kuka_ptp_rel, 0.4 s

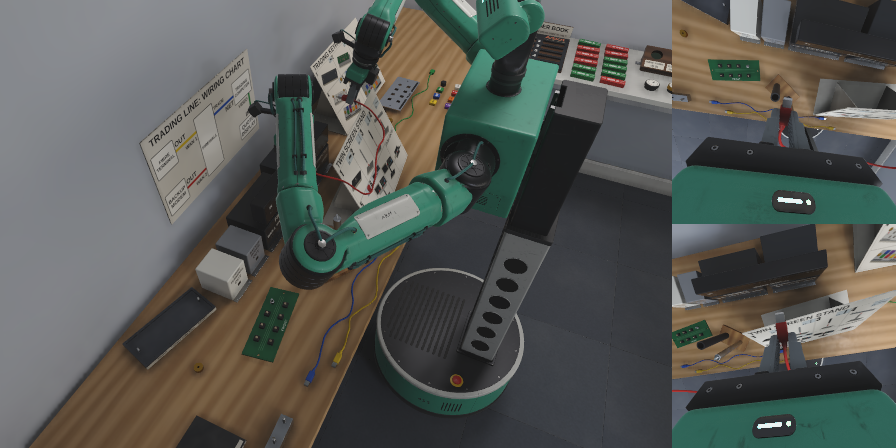R joints 115 21 -88 119 -79 90 -83, 443 -4 416, 26 0 -97, 0 -100 0, 14. L joints 106 65 -80 122 106 -104 60, 457 305 413, 6 -1 -100, 1 -100 1, 14. Torso joints 677. Base. Camera -10 1067 1192, 28 -60 -75, -91 -42 -1

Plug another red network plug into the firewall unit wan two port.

R: PTP_REL {A1 0.02, A2 0.04, A3 0.02, A4 0.08, A5 0.02, A6 0.00, A7 0.04}
R: GRIP(0.0)
L: PTP_REL {A1 0.03, A2 -0.01, A3 0.02, A4 0.06, A5 0.03, A6 -0.02, A7 0.08}
L: GRIP(0.0)
SET_base({forward 30.6, left 81.2, turn_left -0.10})
